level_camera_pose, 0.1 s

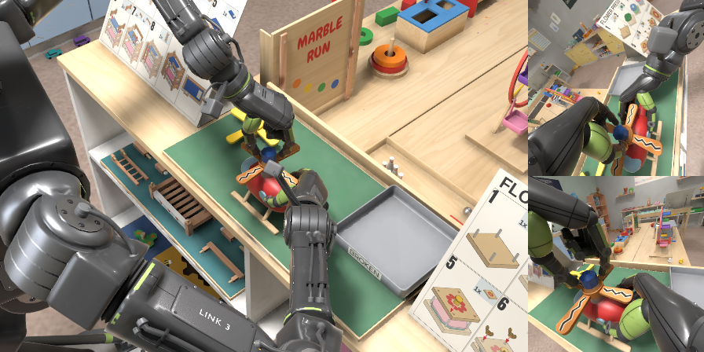R 31 918 810, -52 68 52, 69 -2 72, 44, tips 15 18 124, 21 77 125, 4 77 126, -12 72 122, -27 73 109. L 11 837 836, -1 100 0, -100 -1 8, 19, tips 15 -22 124, 15 -70 126, 7 -43 69, -10 -41 60, -21 -39 55. Base. Camera 994, 0 73 68, 100 0 0
R508729452448568552569498572044t500500500i500500500m500500500r500500500l500500500 L503709459499600500400499508019t500500500i500500500m500500500r500500500l500500500 B500500500

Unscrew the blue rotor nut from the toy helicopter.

R507731452448569551569498572029t497533490i499481496m501488497r501495499 L503709459499600500408499539018t500499500m500500502r500501503l500500501
